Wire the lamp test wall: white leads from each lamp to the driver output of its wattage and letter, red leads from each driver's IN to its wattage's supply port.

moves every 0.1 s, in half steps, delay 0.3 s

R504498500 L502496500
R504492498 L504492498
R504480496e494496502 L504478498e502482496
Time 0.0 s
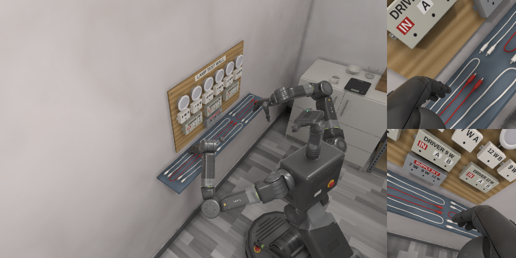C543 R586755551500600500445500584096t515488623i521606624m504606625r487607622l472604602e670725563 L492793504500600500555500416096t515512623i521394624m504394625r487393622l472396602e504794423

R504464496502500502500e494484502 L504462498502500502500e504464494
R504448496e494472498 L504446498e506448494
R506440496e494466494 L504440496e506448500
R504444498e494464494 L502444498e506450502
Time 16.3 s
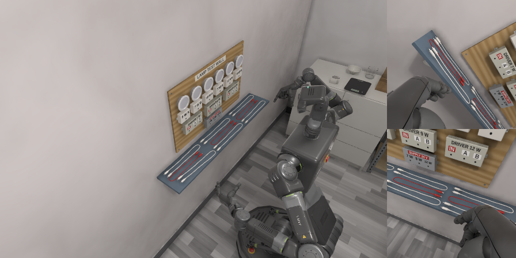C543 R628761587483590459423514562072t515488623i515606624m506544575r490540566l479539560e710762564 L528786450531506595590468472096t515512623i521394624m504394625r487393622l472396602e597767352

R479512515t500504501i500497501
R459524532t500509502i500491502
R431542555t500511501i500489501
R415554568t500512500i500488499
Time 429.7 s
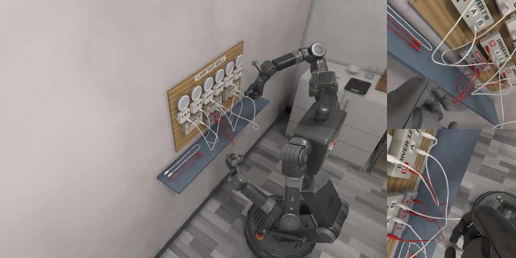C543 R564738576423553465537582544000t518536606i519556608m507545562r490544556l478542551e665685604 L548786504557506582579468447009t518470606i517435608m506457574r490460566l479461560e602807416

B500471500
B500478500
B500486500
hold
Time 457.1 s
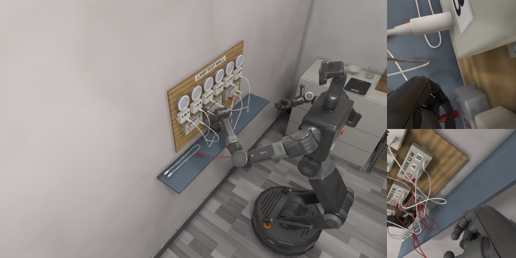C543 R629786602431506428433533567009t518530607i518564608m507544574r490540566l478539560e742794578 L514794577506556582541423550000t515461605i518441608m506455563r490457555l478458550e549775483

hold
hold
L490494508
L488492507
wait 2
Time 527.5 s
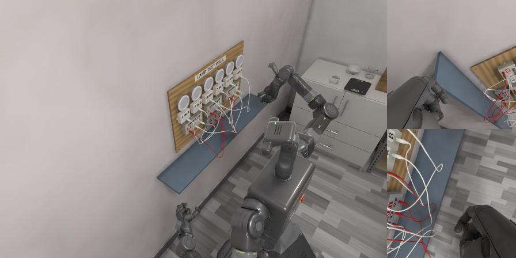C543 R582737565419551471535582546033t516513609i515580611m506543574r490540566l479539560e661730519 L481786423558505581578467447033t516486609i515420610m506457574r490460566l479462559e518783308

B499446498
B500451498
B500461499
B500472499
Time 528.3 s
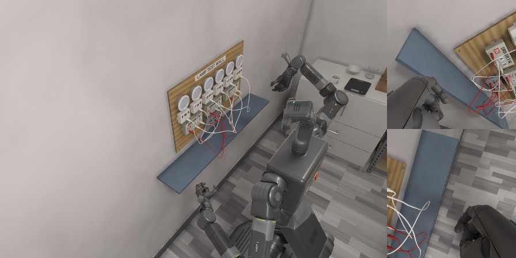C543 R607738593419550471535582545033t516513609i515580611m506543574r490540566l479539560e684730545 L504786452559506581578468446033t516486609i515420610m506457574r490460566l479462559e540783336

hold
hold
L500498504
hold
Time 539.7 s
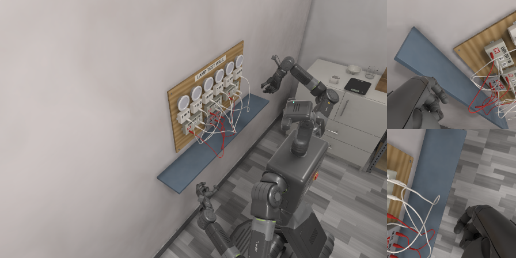C543 R593740592419552473538582543031t516515610i516579610m506543574r490540566l479539560e677732552 L505786452559506581578467446033t516486609i515420610m506457574r490460566l479462559e540783336

R515492487
R504496494
hold
hold
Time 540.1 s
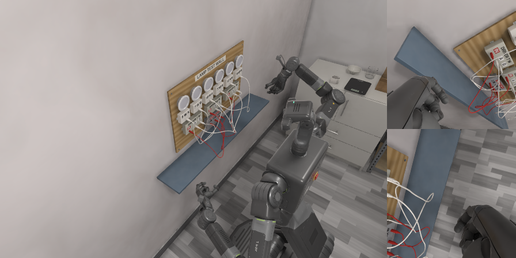C543 R599738588419552473538582543033t515513610i516580611m506543574r490540566l479539560e682730548 L505786452559506581578467446033t516486609i515420610m506457574r490460566l479462559e540783336

hold
hold
R496498500
hold
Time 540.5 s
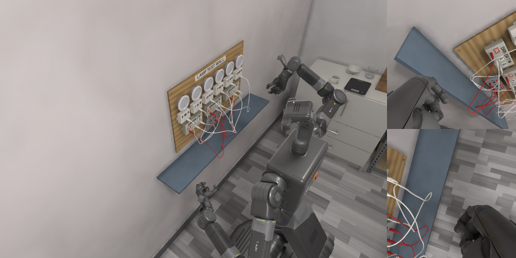C543 R599738587419552472538582543033t515513610i516580611m506543574r490540566l479539560e683730547 L505786452559506581578467446033t516486609i515420610m506457574r490460566l479462559e540783336

hold
hold
hold
hold
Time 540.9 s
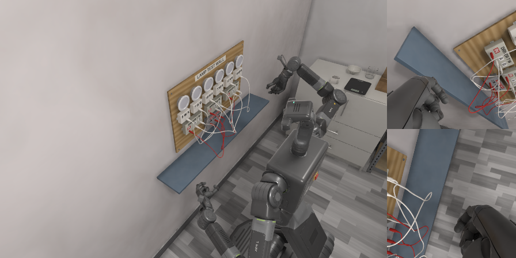C543 R599738587419552472538582543033t515513610i516580611m506543574r490540566l479539560e683730547 L505786452559506581578467446033t516486609i515420610m506457574r490460566l479462559e540783336

hold
hold
hold
hold
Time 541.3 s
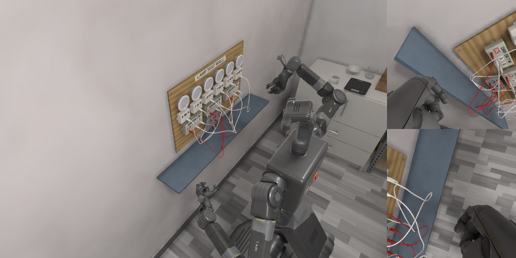C543 R599738587419552472538582543033t515513610i516580611m506543574r490540566l479539560e683730547 L505786452559506581578467446033t516486609i515420610m506457574r490460566l479462559e540783336

done
